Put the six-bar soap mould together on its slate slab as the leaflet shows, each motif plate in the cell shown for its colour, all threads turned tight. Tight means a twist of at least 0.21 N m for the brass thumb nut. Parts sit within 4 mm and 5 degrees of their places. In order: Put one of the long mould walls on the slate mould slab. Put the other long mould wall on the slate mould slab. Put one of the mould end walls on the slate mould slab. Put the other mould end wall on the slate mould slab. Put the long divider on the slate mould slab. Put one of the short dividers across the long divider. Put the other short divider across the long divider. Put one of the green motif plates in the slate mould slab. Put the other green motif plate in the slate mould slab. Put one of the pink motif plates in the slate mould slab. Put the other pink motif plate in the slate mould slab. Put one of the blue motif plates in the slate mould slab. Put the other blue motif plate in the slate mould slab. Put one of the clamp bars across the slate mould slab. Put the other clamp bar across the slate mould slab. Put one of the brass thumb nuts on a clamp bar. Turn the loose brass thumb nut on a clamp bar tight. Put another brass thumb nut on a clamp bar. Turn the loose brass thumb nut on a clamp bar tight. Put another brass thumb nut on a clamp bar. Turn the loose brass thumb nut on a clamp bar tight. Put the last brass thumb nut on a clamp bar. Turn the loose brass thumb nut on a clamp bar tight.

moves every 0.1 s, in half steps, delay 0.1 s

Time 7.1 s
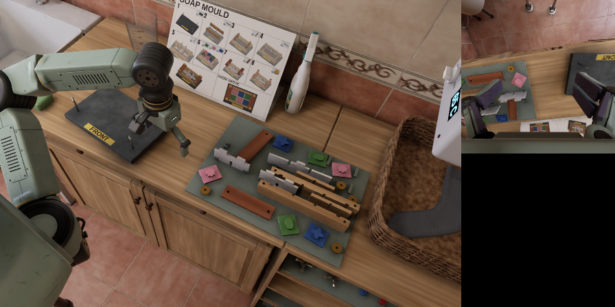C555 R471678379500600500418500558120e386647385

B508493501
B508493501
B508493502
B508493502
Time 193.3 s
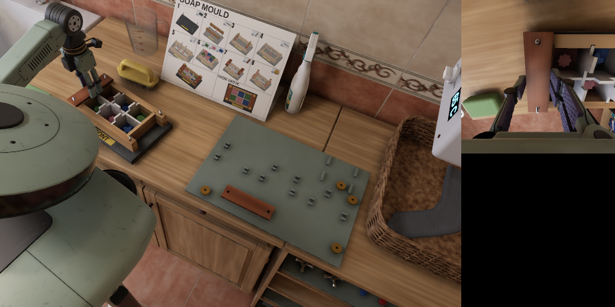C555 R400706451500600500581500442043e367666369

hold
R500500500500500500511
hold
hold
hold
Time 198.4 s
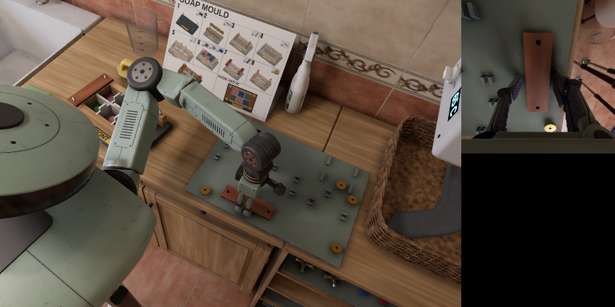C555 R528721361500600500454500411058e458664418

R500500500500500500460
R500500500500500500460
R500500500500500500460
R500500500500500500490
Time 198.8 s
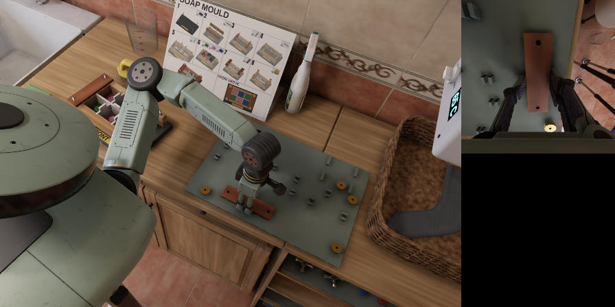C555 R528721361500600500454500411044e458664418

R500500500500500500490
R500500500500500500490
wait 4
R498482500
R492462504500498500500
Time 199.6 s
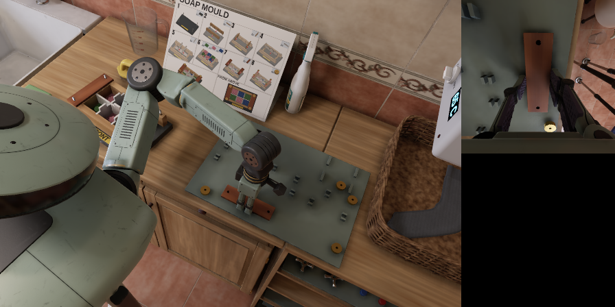C555 R528721361500600500454500411043e458664418

R473448519500488500500
R449444536500474500500
R426450552500460500500
R412460561500452502500
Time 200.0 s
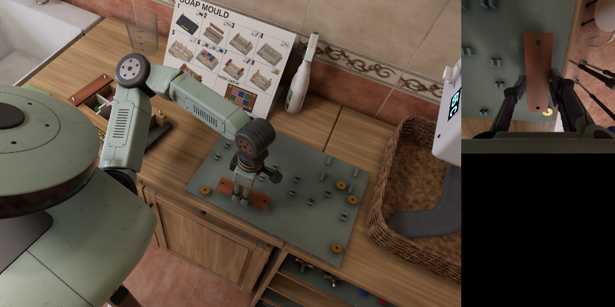C555 R523711365501600500463500407043e449660417

R406464565500448502500
R406466563500448502500
R402470565500448502500
R402478567500448502500
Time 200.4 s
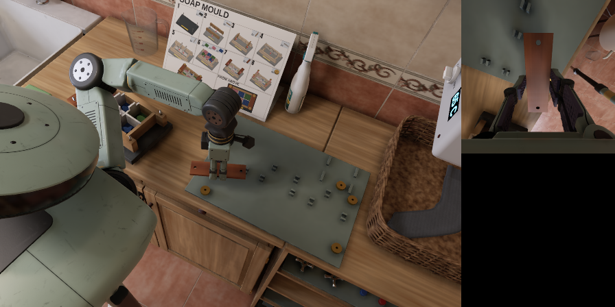C555 R503703379501600500499500400043e421659413

R402484569500448502500e388524454
R402484567500448502500e390504434
R400486567500448502500e393486413
R400486567500448502500e409494417
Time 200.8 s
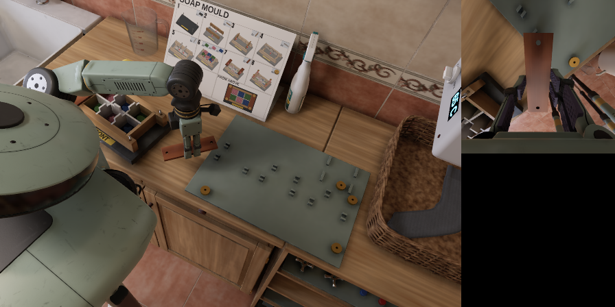C555 R482698393501600500537499407043e395663402

R404488567500450502500e428506428
R406492567500450502500e439482416
R416496559502456502500e453478423
R430498548502464502500e466492447
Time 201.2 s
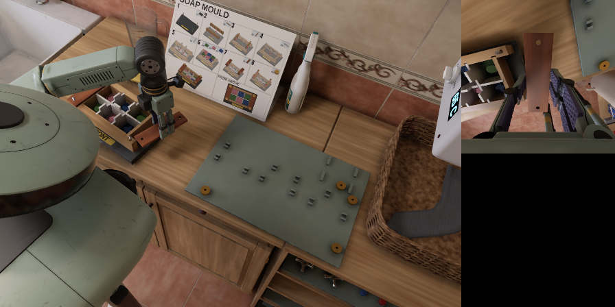C555 R461696408501600499569499428043e378661384

R455510531502478500500
R477518519500488500500
R492516506
R498510502
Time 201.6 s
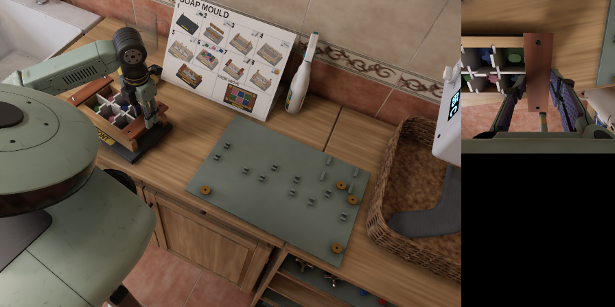C555 R450698415501600500581499442043e372662376

R500506502
R500504500
hold
hold
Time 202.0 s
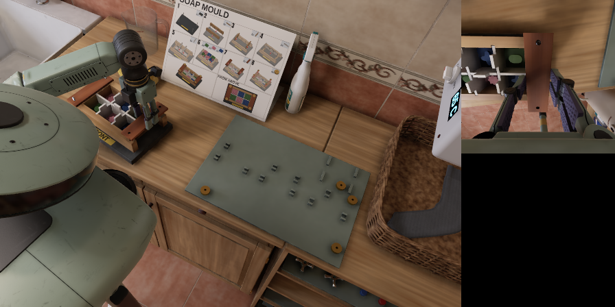C555 R450699415501600500582500442043e372662376

hold
R500502500
R500506500
R500510500
R500512500
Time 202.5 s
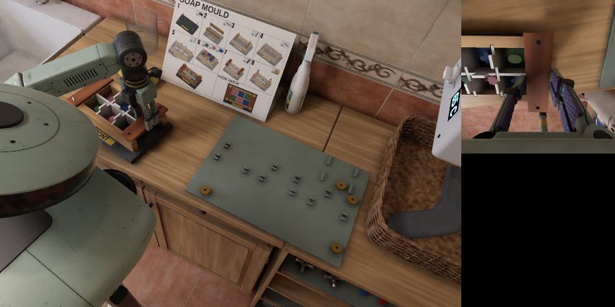C555 R450700415501600500582500442043e372663376

R500512500
R500512500
R500510500
R500510500
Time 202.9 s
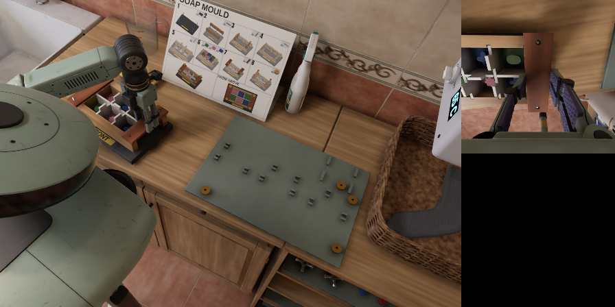C555 R450703415500600500582500442043e371664376

R500512500
R500512500
R500500500
R500496500
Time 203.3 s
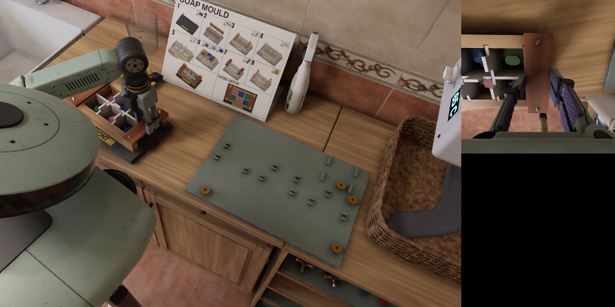C555 R450705415500600500582500442043e371665376

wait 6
R500498500
R500502500
R500508500
R500512500
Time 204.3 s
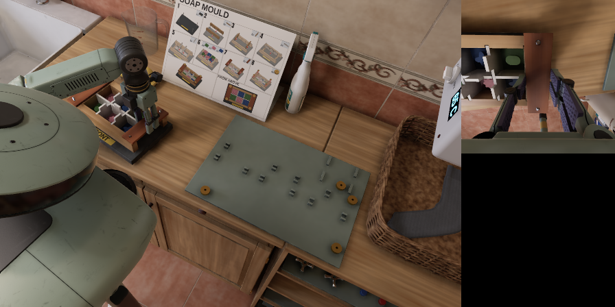C555 R450704415501600500582500442043e371665376

R500512500
R500500500
hold
hold
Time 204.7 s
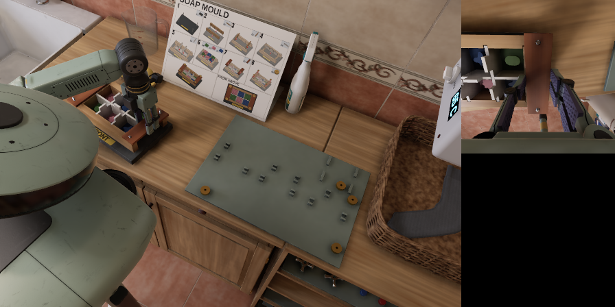C555 R450705415500600500582500442043e371665376

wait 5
R498498500
R498502500
R500506500
R500510500500502502500
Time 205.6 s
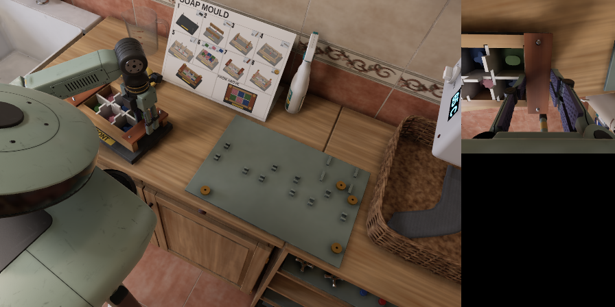C555 R450705415501600500582500442043e371665376

R500512500
hold
R500500500500500500500
hold
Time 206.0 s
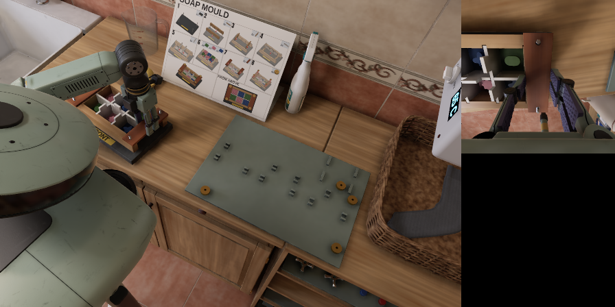C555 R450706415500600501581500442043e371666376

hold
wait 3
R500500500500500500511
R500500500498500500500
hold
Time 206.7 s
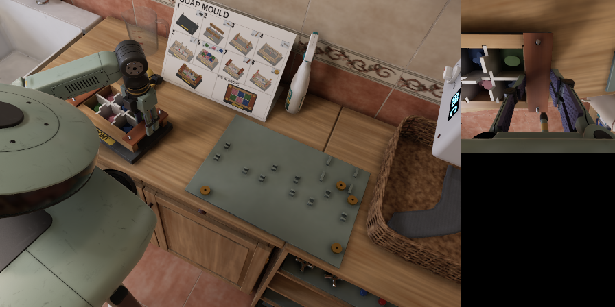C555 R450706415500600501581500442044e371666376

hold
hold
hold
R500482500
R504464498500500500488
